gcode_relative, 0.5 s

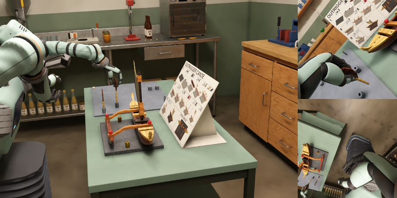R 339 -384 382, 34 93 -15, -28 -5 -96, 20, tips 13 23 105, 20 56 106, 5 56 105. L 557 371 154, 1 1 -100, -100 2 -1, 1, tips 13 -33 104, 20 -48 105, 5 -46 105. Base. Camera 429 -1277 626, 17 93 -32, 98 -19 -5

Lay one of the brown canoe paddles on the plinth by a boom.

T1 G91 G1 X0.0 Y-0.5 Z-0.1 A0.0 B0.0 C0.0 S19.9
T2 G91 G1 X-3.9 Y-116.4 Z5.7 A0.3 B-1.2 C-4.2 S0.0
